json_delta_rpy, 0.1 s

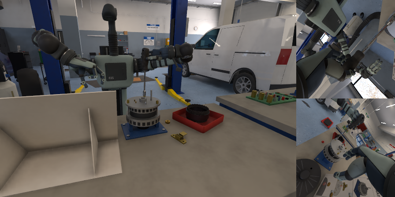R 552 -139 241, 3 21 -98, 11 97 22, 53, tips 13 7 104, 20 72 105, 6 72 106, -8 34 55. L 499 99 333, 34 -94 -8, 94 33 9, 26, tips 13 -17 104, 18 -56 106, 4 -55 105, -10 -54 102. Base. Camera 1193 -116 384, -90 30 -33, 31 95 1

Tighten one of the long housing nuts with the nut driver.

{"right": {"position": {"x": -0.3, "y": 0.0, "z": 0.2}}, "left": {"rotation": {"roll": -0.1, "pitch": 0.0, "yaw": -0.1}, "grip": 0.14}}
